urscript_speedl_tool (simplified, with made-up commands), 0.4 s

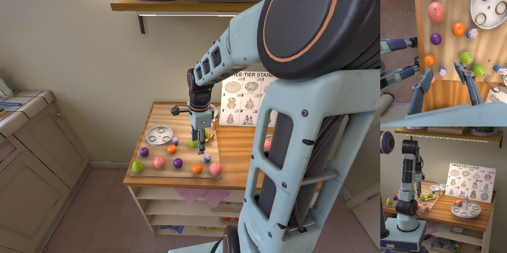R 31 489 438, 1 100 0, -28 0 96, 66. Base. Camera 620, 0 67 74, 100 0 0

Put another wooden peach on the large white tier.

speedl(in_tool([0.223, 0.034, 0.015, 0.00, -0.01, -0.58]), a=5)
rq_move(132)
set_base([0.000, 0.000, 0.000])
